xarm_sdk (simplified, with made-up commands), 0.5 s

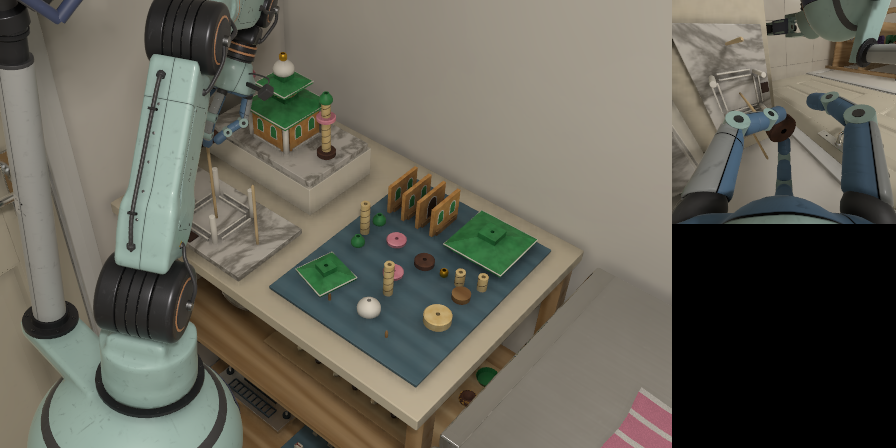R 312 269 241, -52 -9 -85, -76 50 41, 44, tips 0 -6 144, 32 19 147, -40 24 147. Base. Camera -419 -787 1180, 52 53 -67, 71 -70 0
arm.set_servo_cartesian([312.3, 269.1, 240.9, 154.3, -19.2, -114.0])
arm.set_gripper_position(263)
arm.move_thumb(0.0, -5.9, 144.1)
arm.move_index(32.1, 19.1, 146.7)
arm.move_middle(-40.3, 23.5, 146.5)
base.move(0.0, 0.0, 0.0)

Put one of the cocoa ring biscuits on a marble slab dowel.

arm.set_servo_cartesian([306.7, 385.5, 223.0, 153.5, -19.1, -110.0])
arm.set_gripper_position(173)
arm.move_thumb(0.0, -2.7, 143.2)
arm.move_index(32.1, 19.2, 146.6)
arm.move_middle(-33.4, 18.6, 145.6)
base.move(0.1, 0.0, 0.0)
